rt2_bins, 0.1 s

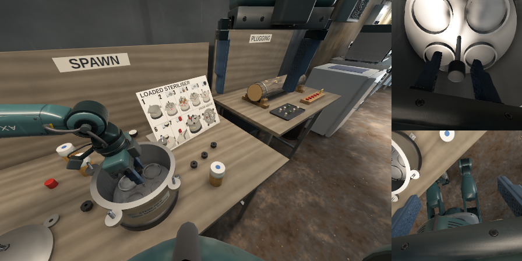R 333 -116 402, 0 0 -100, 0 -100 0, 110. L 364 158 127, 5 -21 -98, 97 26 0, 42. Base. Camera 116 -4 474, 79 -4 -61, -5 -100 0

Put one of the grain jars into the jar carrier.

0 128 128 128 128 128 128 0 128 129 145 130 128 125 150 128 128 128
